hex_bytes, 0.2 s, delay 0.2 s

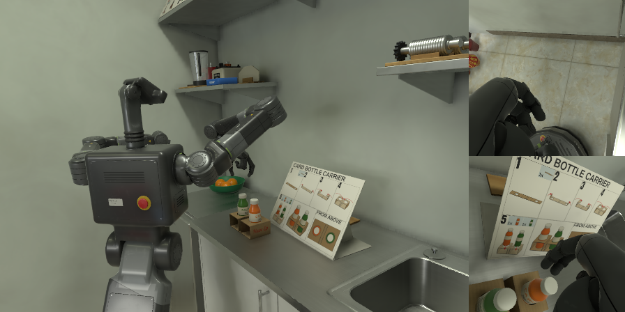R 7 347 1370, -2 100 -1, 97 2 -23, 60, tips 15 10 124, 23 84 126, 7 84 125, -10 41 66, -22 39 60. L -395 423 1626, 41 91 -10, 88 -43 -20, 18, tips 17 -24 106, 17 -70 108, 6 -44 74, -10 -40 66, -22 -39 60. Base. Camera 1507, -1 19 98, 100 6 0

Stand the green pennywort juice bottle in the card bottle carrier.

70177D7367F78047FE6058008008008008008008008008008008008008008008007FE7FD7FE800800800D0A800800800800800800800800800800800800800800800800800800
